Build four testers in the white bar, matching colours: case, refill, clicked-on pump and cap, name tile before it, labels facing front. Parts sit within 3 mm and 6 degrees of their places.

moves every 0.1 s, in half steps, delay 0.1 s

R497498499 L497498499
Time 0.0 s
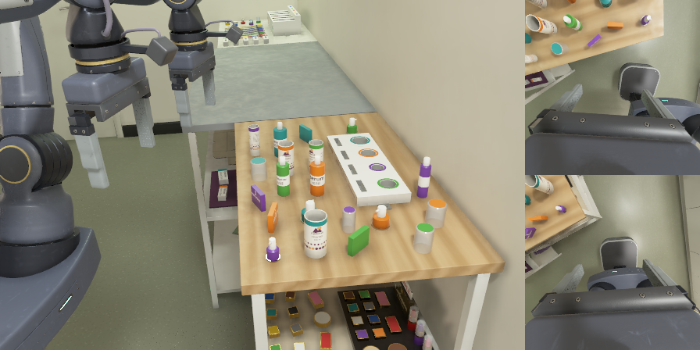C529 R448570384500600500472500404110e383514340 L463582459500600500472500404110e385514469

B500503496
B499512487
B499523475
B499536462
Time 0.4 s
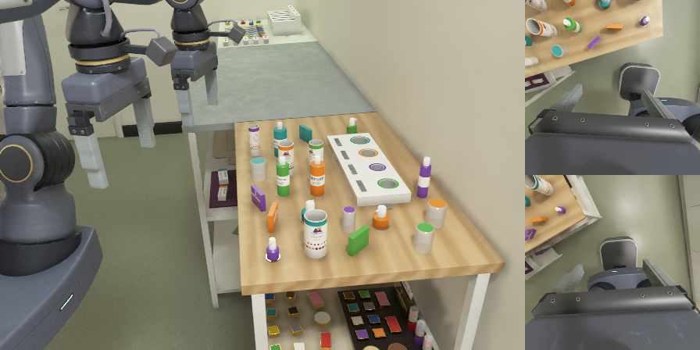C529 R449570384500600500469500405110e382514343 L466582458500600500469500405110e389514472

B499546451
B499554441
B499560433
B500564430
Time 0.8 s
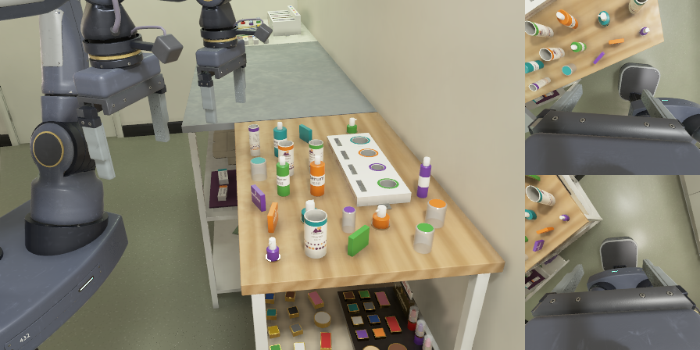C529 R451570389500600500456500410110e380514355 L479582461500600500456500410110e402514483

B500568426
B500568427
B500567427
B500561433
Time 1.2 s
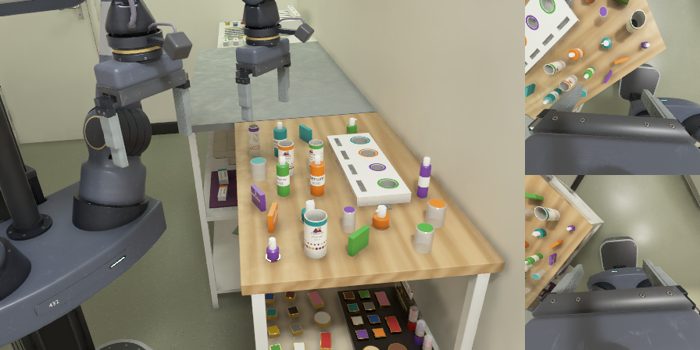C529 R458570397500600500436500423110e381514383 L501582460500600500436500423110e435514500

R497500497 B500553441
B499544451
B499537460
B499525473
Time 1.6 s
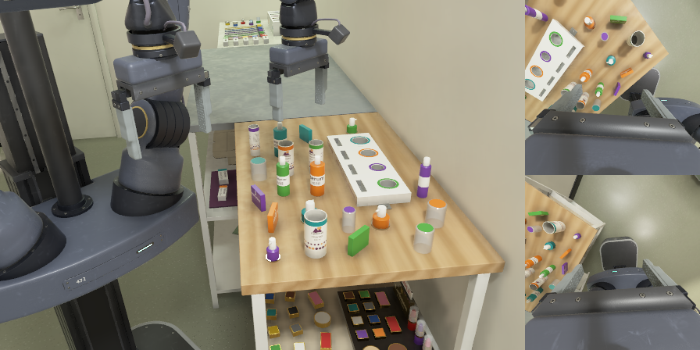C529 R462570399500600500426500433110e383514395 L514582456500600500426500433110e452514505

B499513486
hold
hold
hold
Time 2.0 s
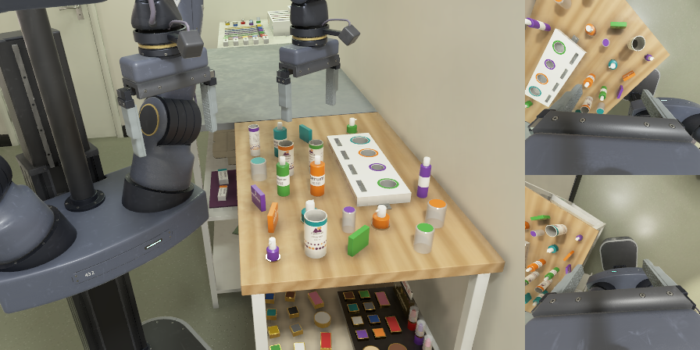C529 R463570400500600500423500436110e384514401 L517582454500600500423500436110e459514506

hold
hold
hold
hold
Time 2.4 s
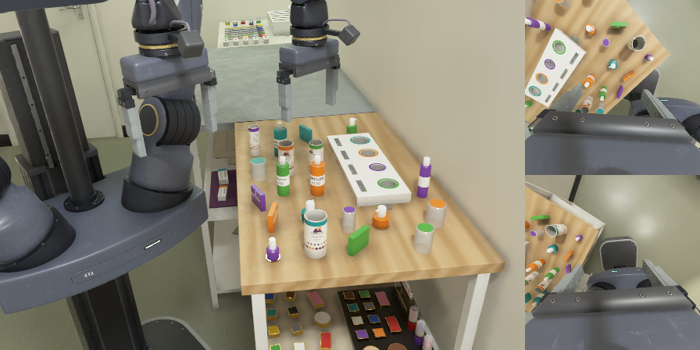C529 R463571401500600500423500436110e385514401 L517582455500600500423500436110e459514506

L497498495499492498500
L497498488499480498500
L497498475497454497500
L499498459495430494460
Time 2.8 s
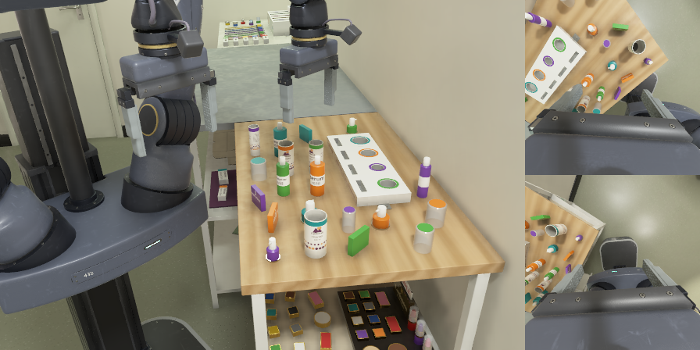C529 R463571401500600500423500436110e385514401 L517582453500600500431500428110e459514506

L499498450497414493460
L500498447498406490460
L500498447498402490500
L498498448499402489460
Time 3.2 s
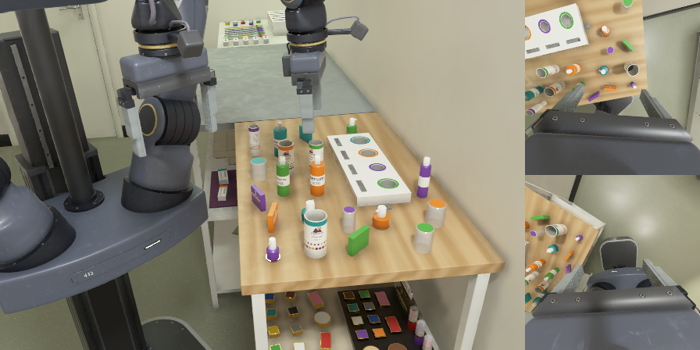C529 R463571400500600500423500436110e385514401 L518582442507600500486501401098e463514503

L499498450500402491468
L499502450502402490500
L497516451504402489500
L494534450507402490500
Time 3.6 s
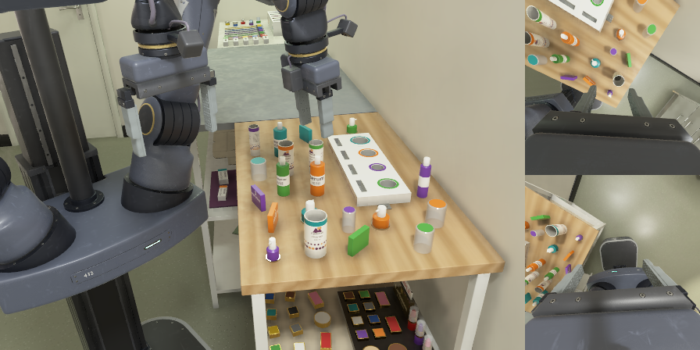C529 R463571401500600500423500436110e385514401 L518583432512599508554501416058e469515495

L495558452507402492500
L493578452506404495500
L492590455507412497500
L494588463505428497500
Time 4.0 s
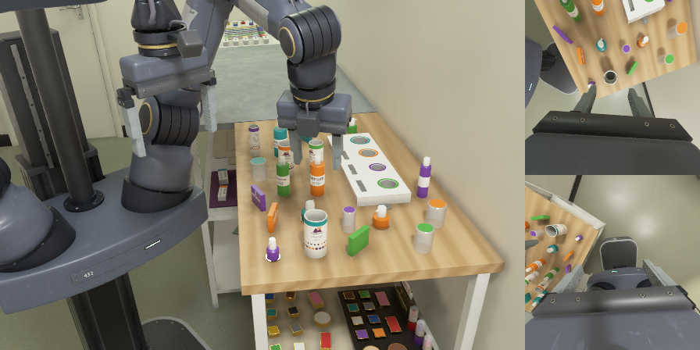C529 R463571400500600500423500436110e385514401 L517597421506598521595501470058e478518479

L496584478504454498500
L496578491502478499500
L497552499
L498528501499498498500
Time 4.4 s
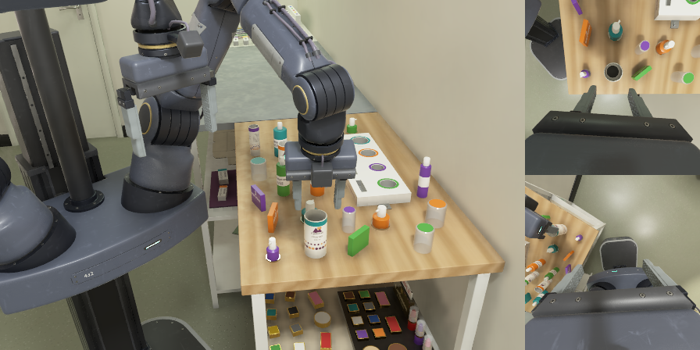C529 R463571400500600500423500436110e385514401 L517614417500597525600501498058e484523466

L498510501
hold
hold
hold
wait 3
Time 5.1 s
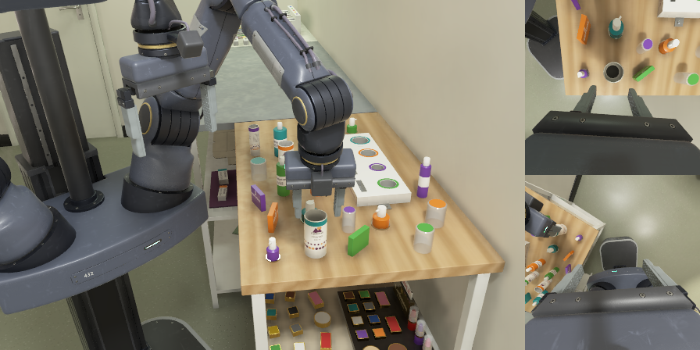C529 R463571400500600500423500436110e385514401 L517616417500597524600500499058e485524465

L496496502
hold
hold
L496498500
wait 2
